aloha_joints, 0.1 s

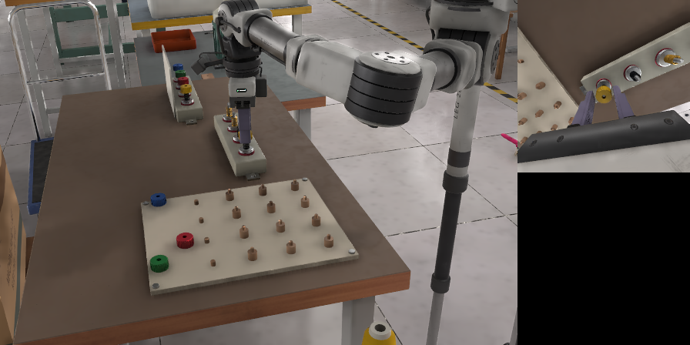R joints -46 96 80 121 80 95 120, 636 -106 67, 1 0 -100, -27 -96 -1, 34. Torso joints 585. Base. Camera 862 936 527, -21 -86 -46, -97 25 -4
[-0.798, 1.677, 1.402, 2.107, 1.402, 1.664, 2.089, 0.31, 0.585, 0.000, 0.000, 0.000]

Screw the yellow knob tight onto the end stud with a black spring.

[-0.796, 1.678, 1.402, 2.105, 1.400, 1.666, 2.084, 0.31, 0.585, 0.000, 0.000, 0.000]
